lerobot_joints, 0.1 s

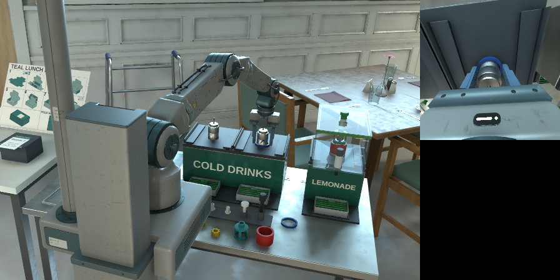R joints 11 69 -8 50 9 61 -21, 732 -166 885, 0 1 -100, 4 -100 -1, 56. Torso joints 598. Base. Camera -857 -427 1620, 87 26 -42, 30 -95 3
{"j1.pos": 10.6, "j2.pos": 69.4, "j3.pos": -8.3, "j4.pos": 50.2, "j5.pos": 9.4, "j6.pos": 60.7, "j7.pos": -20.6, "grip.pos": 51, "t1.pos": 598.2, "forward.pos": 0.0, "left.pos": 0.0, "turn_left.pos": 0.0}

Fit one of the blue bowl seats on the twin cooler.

{"j1.pos": 10.6, "j2.pos": 69.6, "j3.pos": -8.3, "j4.pos": 50.1, "j5.pos": 9.4, "j6.pos": 60.7, "j7.pos": -20.6, "grip.pos": 60, "t1.pos": 598.1, "forward.pos": 0.0, "left.pos": 0.0, "turn_left.pos": 0.0}
